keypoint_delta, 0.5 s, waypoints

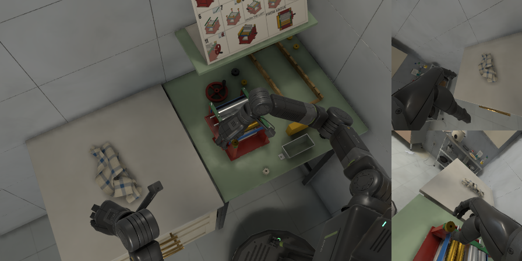R 89 1180 490, 0 100 0, -90 0 -44, 35, tips 7 21 124, 24 71 125, 6 71 125, -10 40 66, -22 39 59. L -232 942 174, 0 100 0, 89 0 -45, 96, tips 15 12 123, 21 -106 124, 4 -106 125, -13 -107 122, -28 -104 102. Base. Camera 1329, -3 91 42, 100 3 0

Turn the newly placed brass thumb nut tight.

R501501499504499501496499497t512499501i500500500m500499500r500500500l501500500 L500500500500500500500500500 B500500500
